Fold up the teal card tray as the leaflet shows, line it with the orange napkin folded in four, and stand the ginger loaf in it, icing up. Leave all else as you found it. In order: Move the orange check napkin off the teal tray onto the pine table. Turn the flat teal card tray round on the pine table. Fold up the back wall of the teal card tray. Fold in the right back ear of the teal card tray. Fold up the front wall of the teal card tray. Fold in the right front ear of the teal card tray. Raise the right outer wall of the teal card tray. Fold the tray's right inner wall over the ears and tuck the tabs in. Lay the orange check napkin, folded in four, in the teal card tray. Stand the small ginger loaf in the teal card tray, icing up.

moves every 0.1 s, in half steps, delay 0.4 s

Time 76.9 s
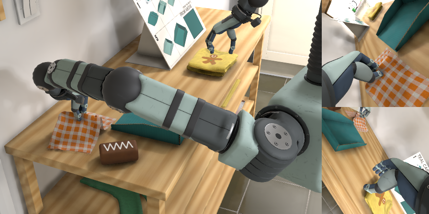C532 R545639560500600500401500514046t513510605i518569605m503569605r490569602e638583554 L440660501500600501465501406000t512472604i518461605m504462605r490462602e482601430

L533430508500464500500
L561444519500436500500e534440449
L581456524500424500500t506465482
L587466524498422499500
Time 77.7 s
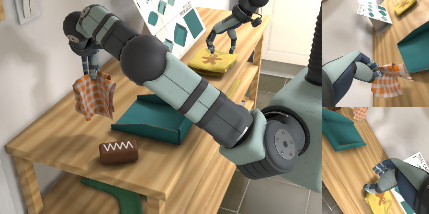C532 R545639560500600500401500514046t513510605i518569605m503569605r490569602e638583554 L454631505500600500516500401000t512471604i518461605m504462605r490462602e493581421

L598496511500448500500
L596502500500454500500
L595506493499458497500
L592508488499460497500
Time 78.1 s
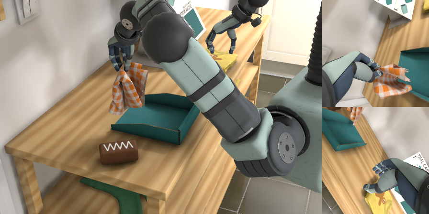C532 R545639560500600500401500514046t513510605i518569605m503569605r490569602e638583554 L475628510500600500559500420000t512471604i518460605m504462605r490462602e503571421

L593510486501462498500e554482539
L586508487500464500500e552488539
L554504493500476500500
L518502496
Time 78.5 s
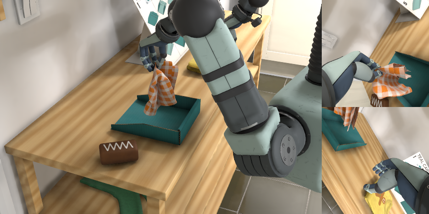C532 R545639560500600500401500514046t513510605i518569605m503569605r490569602e638583554 L493628510500600500581500441000t511470604i518460605m504462605r490462602e516564429

hold
hold
hold
hold
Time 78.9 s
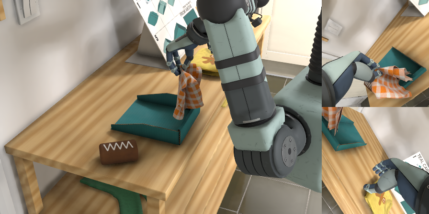C532 R545639561500600500401500514046t513510605i518569605m503569605r490569602e638583554 L510630508499600500593501463000t511470604i518460605m504462605r490462602e526561436

L503496497
hold
L501498496
hold
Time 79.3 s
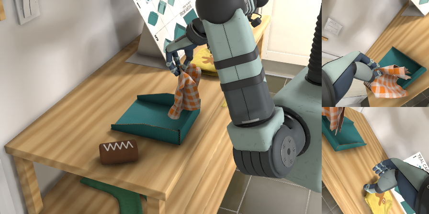C532 R545639560500600500401500514046t513510605i518569605m503569605r490569602e638583554 L509630508500600500593500463000t511470604i518460605m504462605r490462602e526561436

hold
hold
hold
hold
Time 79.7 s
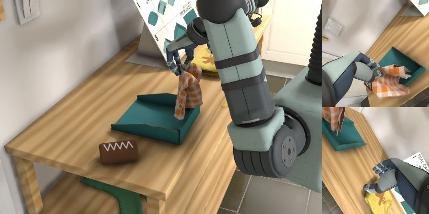C532 R545639560500600500401500514046t513510605i518569605m503569605r490569602e638583554 L510630508500600500593500463000t511470604i518460605m504462605r490462602e527561436

hold
hold
hold
hold
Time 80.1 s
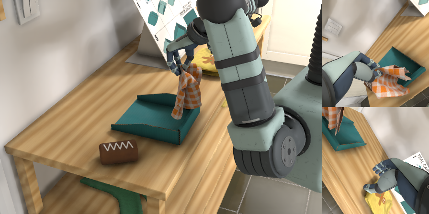C532 R545639560500600500401500514046t513510605i518569605m503569605r490569602e638583554 L510630508500600500593500463000t511470604i518461605m504462605r490462602e527561436

hold
hold
hold
hold
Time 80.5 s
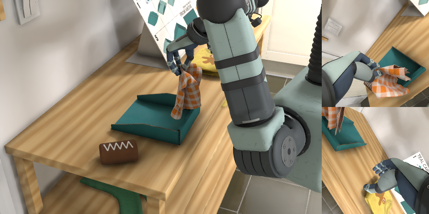C532 R545639560500600500401500514046t513510605i518569605m503569605r490569602e638583554 L510630508500600500593500463000t511470604i518461605m504462605r490462602e527561436

hold
hold
hold
hold
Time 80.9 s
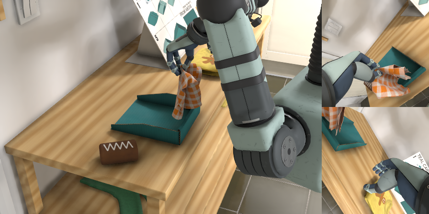C532 R545639560500600500401500514046t513510605i518569605m503569605r490569602e638583554 L510630508500600500593500463000t511470604i518461605m504462605r490462602e527561436

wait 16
L487502501493504480500
L474504505482508461500
L466506506479510454500
L467506509481512454500
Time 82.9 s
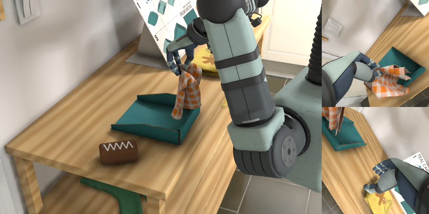C532 R545639560500600500401500514046t513510605i518569605m503569605r490569602e638583554 L510630508500600500593500463000t511470604i518460605m504462605r490462602e527561436

L471506508480512456500
L476508508481510459500
L484504503488506474500
hold
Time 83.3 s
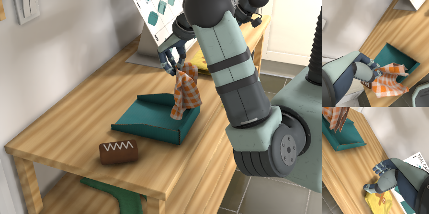C532 R545639560500600500401500514046t513510605i518569605m503569605r490569602e638583554 L506631509522597489588476460000t511470604i518461605m504462605r490462602e520564438

L500498496
hold
hold
L501500498
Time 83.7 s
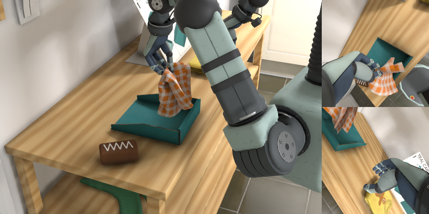C532 R545639561500600500401500514046t513510605i518569605m503569605r490569602e638583554 L501632511546585475575447459000t511470604i518461605m503462605r490462602e517569447

hold
hold
L493520502
L483542504
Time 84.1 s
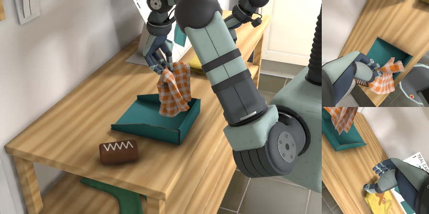C532 R545639560500600500401500514046t513510605i518569605m503569605r490569602e638583554 L501632510546585474575447459000t511470604i518461605m503462605r490462602e517569447

L479552505501498498500
L479552505502496501500
L482552504503496503500
L482550504504494506500
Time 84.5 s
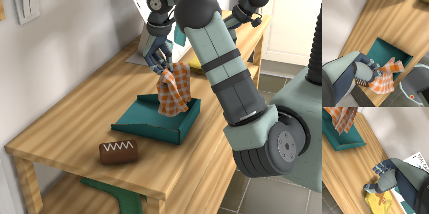C532 R545639560500600500401500514046t513510605i518569605m503569605r490569602e638583554 L501632510546585474575447459000t511470604i518461605m503462605r490462602e516570447

L476548506504494508500
L472546507505496510500
L469544510507496511500
L464544510506494513500
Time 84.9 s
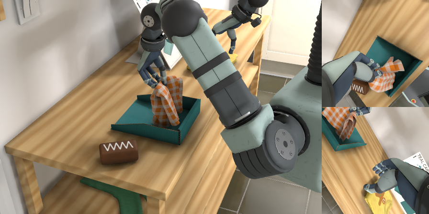C532 R545639560500600500401500514046t513510605i518569605m503569605r490569602e638583554 L496645512546585476576448460000t511470604i518461605m503462605r490462602e510575449

L462542509506496513500
L464538510506500513500
L466532511506500513500
L469528508506500513500
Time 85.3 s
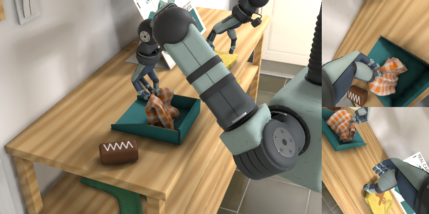C532 R545639560500600500401500514046t513510605i518569605m503569605r490569602e638583554 L491654514542589480580453461000t511470604i518461605m503462605r490462602e506579450

L476522506505500510500
L483516504504500506500
L491506501
hold
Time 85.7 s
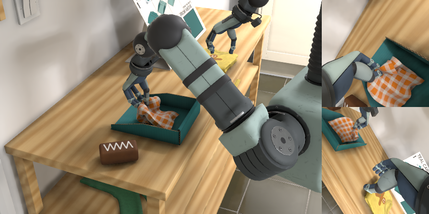C532 R545639560500600500401500514046t513510605i518569605m503569605r490569602e638583554 L482664518533593485585464461000t511470604i518461605m503462605r490462602e503584453

hold
hold
L494502500500496504500t506467482
L486504503504492508500t504478491i498509496m500500499r498491502
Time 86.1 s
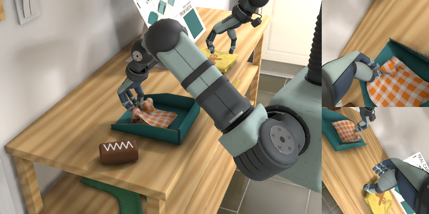C532 R545639560500600500401500514046t513510605i518569605m503569605r490569602e638583554 L478668520528595487586469460000t511470604i518461605m503462605r490462602e502586454

L483502504505494510500t502507502i500483503m499477503r498477503
L484500503505498510500t502529502i501462502m500463502r499465501
L484496503505500510500t503536500i502464500m500463499r500470499
L482486504504500512500t501527499i502477499r502482498
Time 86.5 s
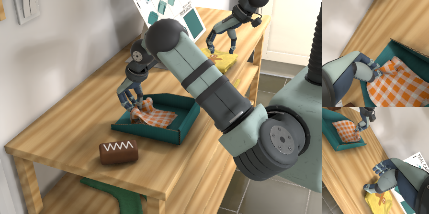C532 R545639560500600500401500514046t513510605i518569605m503569605r490569602e638583554 L477668520527596488588471461000t511470604i518460605m503462605r490462602e502586454

L484464503505500515500i501489497r502489498
L491440501507500515500t500503499i501495499e511476487
L506422496509500516500r500496499
L517418483508504518500
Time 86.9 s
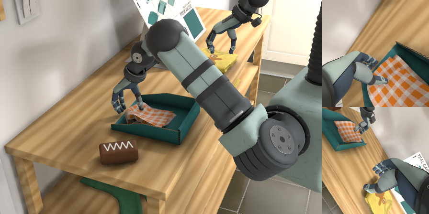C532 R545639560500600500401500514046t513510605i518569605m503569605r490569602e638583554 L473668521519598492590479462059t513497606i517426607m503425607r488426604e502586455

L513444449506520513500
L502476415502540505500
L494492397502550501500
L494496395502552501500
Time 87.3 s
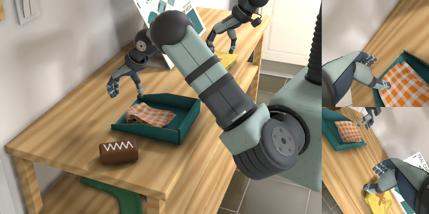C532 R545639560500600500401500514046t513510605i518569605m503569605r490569602e638583554 L472655522508600497592492461072t513503604i518419605m503419605r490419602e505581452

L497504401503550503500
L496510407503548503500
L496516409502548501500e478550376
L496518407499546502500e486558384
